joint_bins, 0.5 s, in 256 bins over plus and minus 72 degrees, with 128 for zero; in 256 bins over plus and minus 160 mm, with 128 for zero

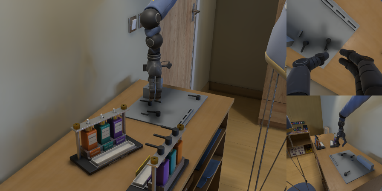R joints 89 60 -117 118 -66 -14 51, 581 -379 144, 0 -1 -100, -9 100 -1, 30, tips 0 -27 176, 15 25 178, -15 25 178. Torso joints 881. Base. Camera 705 1090 841, -5 -90 -43, -100 5 1

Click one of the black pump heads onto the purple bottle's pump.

123 133 126 127 133 124 118 51 128 128 128 128 128 128 128 128 128 128 128 128 128
